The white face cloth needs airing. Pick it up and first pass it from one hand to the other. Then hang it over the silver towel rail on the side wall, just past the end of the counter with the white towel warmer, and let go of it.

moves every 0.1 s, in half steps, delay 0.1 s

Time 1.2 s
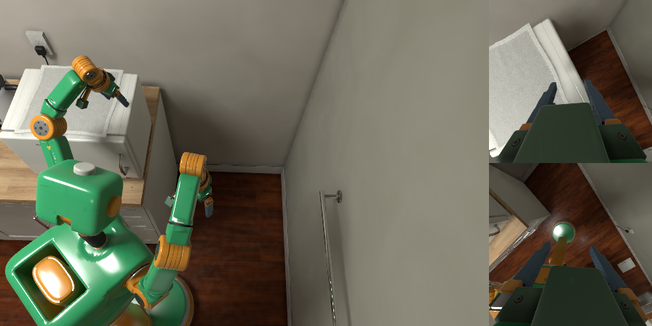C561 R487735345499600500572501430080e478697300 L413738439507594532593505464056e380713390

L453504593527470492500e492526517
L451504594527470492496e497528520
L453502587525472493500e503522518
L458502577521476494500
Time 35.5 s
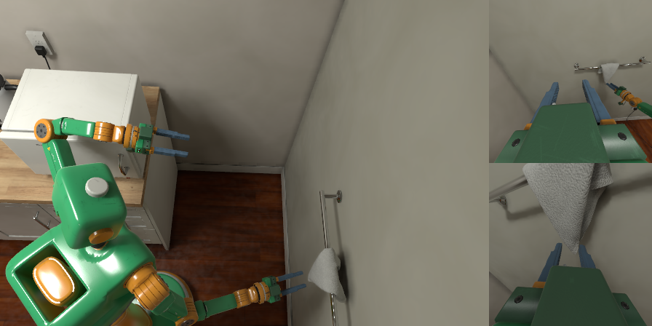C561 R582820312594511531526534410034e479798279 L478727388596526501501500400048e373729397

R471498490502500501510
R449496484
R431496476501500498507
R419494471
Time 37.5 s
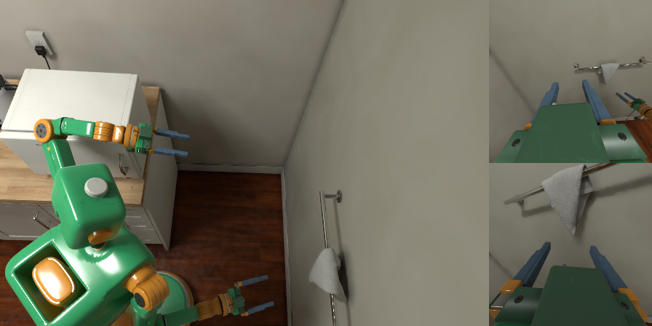C561 R551819302594510531526534410080e448797268 L478727389596526501501500400048e373729397

hold
hold
hold
hold
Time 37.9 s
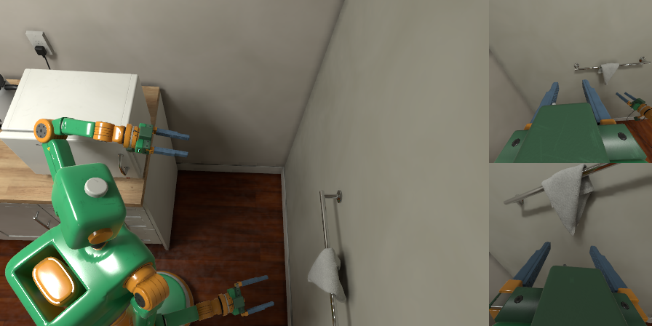C561 R551819302594510531526534410080e448797268 L478727389596526501501500400048e373729397

hold
hold
hold
hold
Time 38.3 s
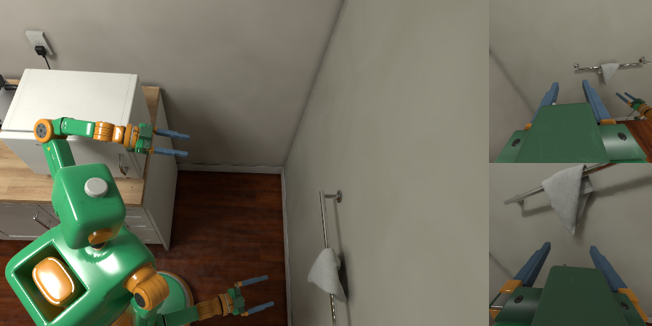C561 R551819302594510531526534410080e448797268 L478727389596526501501500400048e373729397

hold
hold
hold
hold
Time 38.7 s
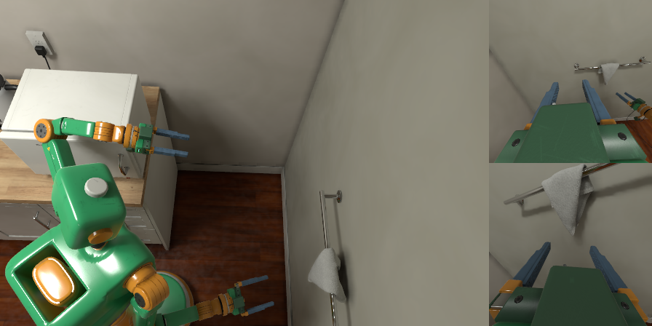C561 R551819302594510531526534410080e448797268 L478727389596526501501500400048e373729397

done
